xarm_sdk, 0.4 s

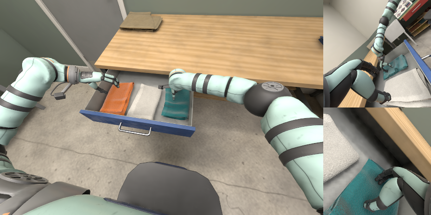R 596 44 690, -20 0 -98, 98 0 -20, 53, tips 12 7 104, 18 73 106, 3 72 106. L 454 312 872, 15 -30 -94, -42 84 -34, 53, tips 13 -6 105, 18 -72 105, 4 -72 105. Base. Head 12 46. Camera 205 18 1231, 47 14 -87, 19 -98 -5
right.set_servo_cartesian([596.4, 44.1, 690.0, -168.5, -0.2, 89.9])
right.set_gripper_position(561)
right.move_thumb(12.3, 6.6, 104.4)
right.move_index(17.9, 72.6, 105.5)
right.move_middle(3.5, 72.2, 105.5)
left.set_servo_cartesian([454.1, 312.1, 871.7, -160.3, -0.1, -153.4])
left.set_gripper_position(562)
left.move_thumb(12.6, -6.4, 104.6)
left.move_index(17.9, -72.3, 105.5)
left.move_middle(3.8, -72.4, 105.1)
base.move(0.0, 0.0, 0.0)
head.move(11.5, 45.8)

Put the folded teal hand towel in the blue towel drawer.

right.set_servo_cartesian([592.3, 45.4, 699.1, -169.2, -0.3, 89.9])
right.set_gripper_position(575)
right.move_thumb(12.4, 6.7, 104.4)
right.move_index(17.4, 72.3, 105.5)
right.move_middle(3.1, 75.1, 106.0)
left.set_servo_cartesian([454.5, 312.2, 871.5, -160.3, -0.1, -153.4])
left.set_gripper_position(563)
left.move_thumb(12.7, -6.2, 104.6)
left.move_index(17.9, -72.4, 105.4)
left.move_middle(3.8, -72.5, 105.1)
base.move(-0.1, 0.0, 0.0)
